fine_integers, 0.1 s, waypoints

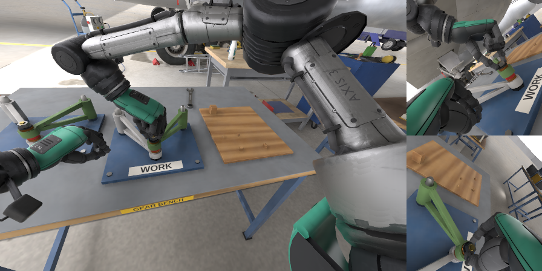R 503 -118 91, -1 0 -100, -47 -88 0, 7, tips 16 31 124, 16 61 126, 7 45 62, -11 43 56, -22 42 51. L 532 10 55, 36 -47 -80, -48 65 -59, 0, tips 15 -41 123, 21 -51 125, 4 -50 125, -12 -51 122, -27 -53 110. Base. Head -31 30. Camera 169 -47 373, 63 -45 -64, -51 -86 11
50253,-11799,9095,30497,-7534,-80,695,1605,3148,12410,1623,6149,12584,686,4537,6240,-1057,4275,5616,-2211,4211,5121,53221,998,5540,-8801,26629,-8748,0,1472,-4116,12346,2113,-5115,12545,402,-4989,12452,-1227,-5116,12169,-2715,-5256,10953,0,0,0,-5428,5174

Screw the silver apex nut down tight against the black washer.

50297,-11756,9071,31263,-3770,-44,801,1606,3100,12384,1637,6201,12577,686,4539,6231,-1079,4305,5609,-2143,4121,5186,53218,1044,5641,-8801,26627,-8749,0,1550,-4392,12257,2082,-4912,12454,403,-4966,12437,-1227,-5109,12170,-2710,-5252,10954,4,72,4,-5318,5167
